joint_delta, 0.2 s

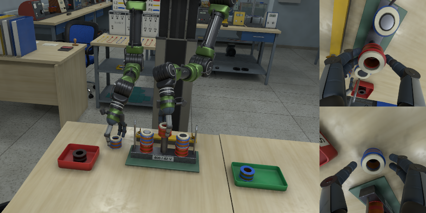R joints -2 0 93 -18 -57 -151, 529 -234 802, -1 0 -100, -93 38 1, 75, tips 0 -46 145, 12 45 147, -12 46 147. L joints -29 22 83 -29 -76 -134, 601 -4 911, 0 0 -100, 95 30 0, 50, tips 0 34 145, 12 -33 147, -12 -34 147. Torso joints 681. Base. Camera 1636 35 1491, -91 -6 -42, -9 99 5

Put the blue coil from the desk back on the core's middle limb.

R499501471493526512491t500505500i500495500m500496500 L500495465494536521485t500490498i500509499m500509498 B500500500
